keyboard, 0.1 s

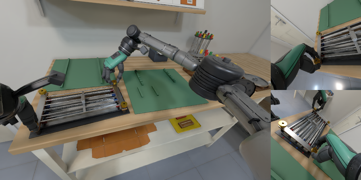R -69 314 441, 1 100 0, -87 1 -50, 16, tips 16 31 124, 24 62 124, 6 63 124, -9 40 60, -20 39 54. L -271 315 195, 0 100 0, 73 0 -68, 18, tips 15 -28 124, 23 -60 125, 6 -61 124, -10 -40 62, -21 -39 56. Base. Head -22 25. Camera 1187, 6 63 77, 99 -10 0

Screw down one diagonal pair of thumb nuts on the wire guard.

R> f1 e11 x15 ring 0 0 -1 L> d1 s1 e11 x16 thumb 0 -3 -1 index 0 1 0 middle 0 1 0 ring 0 0 -1
